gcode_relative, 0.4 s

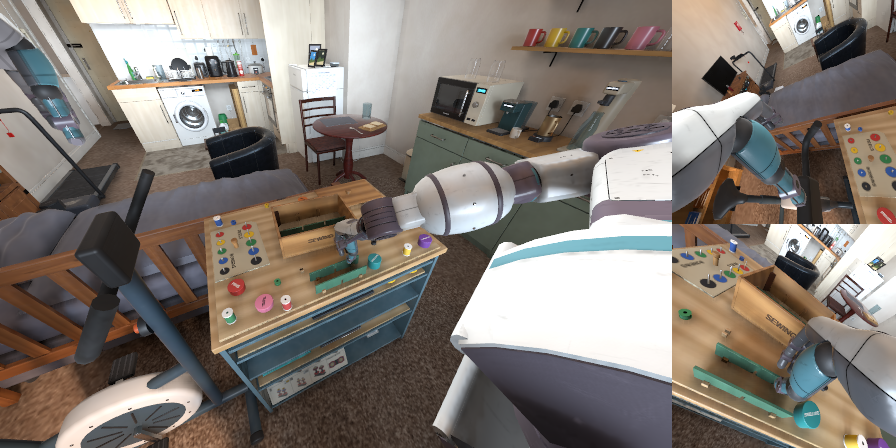R 491 -444 77, 0 0 -100, 93 -36 0, 17, tips 22 40 153, 30 76 154, 5 77 154. L 831 -41 492, 0 0 -100, -100 0 0, 119, tips 22 14 152, 30 -130 154, 6 -130 154. Camera 180 -62 618, 52 -56 -64, -73 -68 0

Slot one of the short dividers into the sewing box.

T1 G91 G1 X0.0 Y-1.1 Z-26.2 A0.0 B0.0 C0.0 S7.9
T1 M100 (thumb) 0.1 3.4 -0.1
T1 M100 (index) -0.2 -4.2 -0.2
T1 M100 (middle) 0.0 -5.4 -0.2
T2 G91 G1 X0.0 Y-0.1 Z0.0
